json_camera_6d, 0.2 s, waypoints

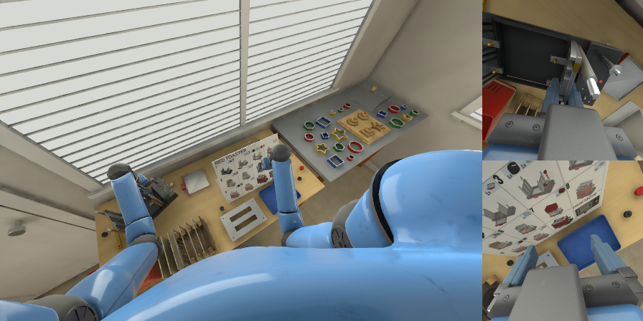R 143 40 834, -4 30 95, 99 -13 8, 94. L -475 170 815, 0 56 83, 61 -66 44, 16. Base. Camera 959, 0 -56 -83
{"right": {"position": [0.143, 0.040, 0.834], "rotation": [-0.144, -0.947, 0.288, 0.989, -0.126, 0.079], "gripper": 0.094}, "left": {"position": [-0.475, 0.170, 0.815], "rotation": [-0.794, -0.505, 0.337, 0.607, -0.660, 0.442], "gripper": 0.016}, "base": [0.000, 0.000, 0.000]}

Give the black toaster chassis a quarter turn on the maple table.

{"right": {"position": [0.144, 0.041, 0.832], "rotation": [-0.143, -0.947, 0.286, 0.989, -0.125, 0.080], "gripper": 0.094}, "left": {"position": [-0.484, 0.162, 0.808], "rotation": [-0.882, -0.396, 0.257, 0.472, -0.724, 0.504], "gripper": 0.000}, "base": [0.000, 0.000, 0.000]}
